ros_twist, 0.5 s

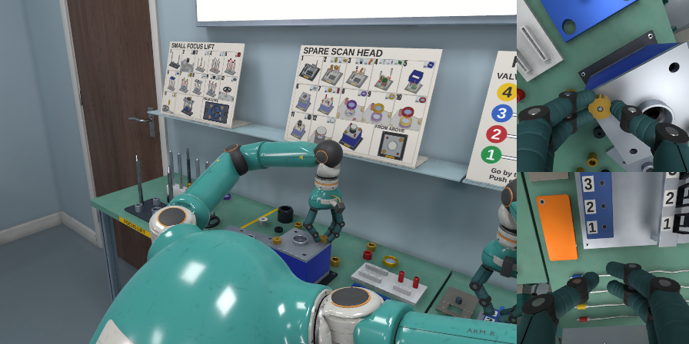R 367 -402 157, 1 0 -100, -1 -100 0, 7, tips 0 -13 146, 12 12 147, -12 12 147. L 439 24 130, 0 0 -100, -84 54 0, 15, tips 0 16 145, 12 -16 146, -12 -17 146. Base. Camera -383 -443 651, 72 61 -34, 65 -76 0

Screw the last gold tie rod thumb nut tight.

right_twist: {linear: {x: 0.000, y: 0.000, z: 0.000}, angular: {x: 0.00, y: 0.00, z: 0.00}}
right_gripper: {position: 0.007}
right_thumb: {thumb_x: 0.000, thumb_y: 0.000, thumb_z: 0.000}
right_index: {index_x: 0.000, index_y: 0.000, index_z: 0.000}
right_middle: {middle_x: 0.000, middle_y: 0.000, middle_z: 0.000}
left_twist: {linear: {x: 0.003, y: 0.002, z: 0.000}, angular: {x: 0.00, y: -0.01, z: -1.29}}
left_gripper: {position: 0.000}
left_thumb: {thumb_x: 0.000, thumb_y: -0.003, thumb_z: 0.000}
left_index: {index_x: 0.000, index_y: 0.002, index_z: 0.000}
left_middle: {middle_x: 0.000, middle_y: 0.000, middle_z: 0.000}
cmd_vel: {linear: {x: 0.000, y: 0.000}, angular: {z: 0.000}}
